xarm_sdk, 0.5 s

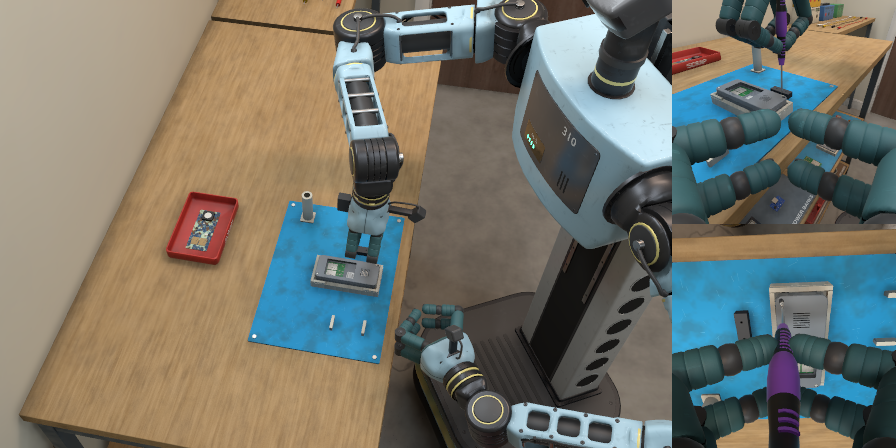R 414 -39 84, 2 -1 -100, 51 86 0, 3, tips 18 -10 107, 19 9 108, -19 5 109, -19 -4 109. L 379 108 76, 11 -99 -12, -99 -11 0, 3, tips 19 10 109, 19 -10 109, -19 -10 109, -19 10 109. Base. Camera 707 680 1135, -19 -59 -79, -95 31 0
right.set_servo_cartesian([414.5, -39.3, 83.8, 179.8, 1.1, 149.3])
right.set_gripper_position(22)
right.move_thumb(18.2, -9.8, 107.3)
right.move_index(18.6, 9.3, 107.6)
right.move_middle(-18.6, 4.9, 108.7)
right.move_ring(-18.6, -4.4, 108.9)
left.set_servo_cartesian([378.7, 107.6, 76.0, -179.2, -83.3, -84.2])
left.set_gripper_position(26)
left.move_thumb(18.6, 10.0, 109.4)
left.move_index(18.6, -9.6, 108.7)
left.move_middle(-18.6, -9.7, 108.9)
left.move_ring(-18.6, 10.2, 108.8)
base.move(0.0, 0.0, 0.0)

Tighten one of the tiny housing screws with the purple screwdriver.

right.set_servo_cartesian([413.2, -39.5, 81.6, 179.9, 1.1, 149.7])
right.set_gripper_position(0)
right.move_thumb(17.7, 0.2, 99.6)
right.move_index(26.6, -5.7, 93.7)
right.move_middle(-18.6, -13.1, 92.2)
right.move_ring(-18.6, 13.6, 91.6)
left.set_servo_cartesian([378.7, 107.6, 76.1, -179.4, -83.3, -84.0])
left.set_gripper_position(25)
left.move_thumb(18.6, 9.7, 108.9)
left.move_index(18.6, -9.8, 108.9)
left.move_middle(-18.6, -9.8, 108.5)
left.move_ring(-18.6, 9.6, 108.6)
